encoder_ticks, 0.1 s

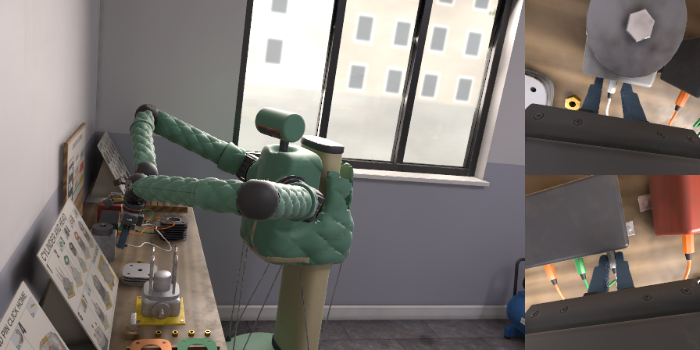R joints 115 31 -112 120 -95 75 -80, 682 -34 54, 30 -7 -95, -21 -98 0, 12. L joints 112 47 -111 117 -90 72 -124, 728 176 55, 21 -4 -98, -21 -98 0, 28. Torso joints 513. Camera 1011 1782 715, -43 -88 -23, -90 41 12
3355,2400,769,3415,971,2896,1141,12,3325,2587,784,3378,1027,2872,642,28,513

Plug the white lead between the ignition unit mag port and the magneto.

3355,2400,769,3416,972,2897,1141,29,3325,2587,784,3378,1028,2872,642,33,513
